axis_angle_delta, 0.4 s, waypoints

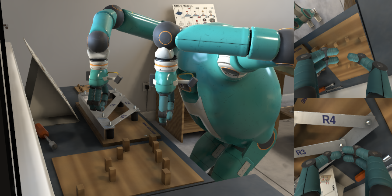R 524 81 78, 0 0 -100, 64 77 0, 2, tips 0 -12 129, 12 7 131, -12 7 130. L 430 402 137, 0 -1 -100, 51 86 -1, 19, tips 0 19 129, 12 -18 131, -12 -17 130. Base. Camera 830 1262 504, -36 -88 -30, -93 37 1

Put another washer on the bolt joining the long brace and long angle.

right position: -0.8 0.1 -1.0; gripper: 0.0; thumb: 0.0 0.2 -0.2; index: 0.0 -0.2 -0.1; middle: 0.0 -0.1 -0.1
left position: -0.1 0.1 0.0; rotation: -0.11 -0.20 0.97 0.6; gripper: 1.9; thumb: 0.0 0.0 0.0; index: 0.0 0.0 0.0; middle: 0.0 0.0 0.0
base: 0.0 0.0 0.0
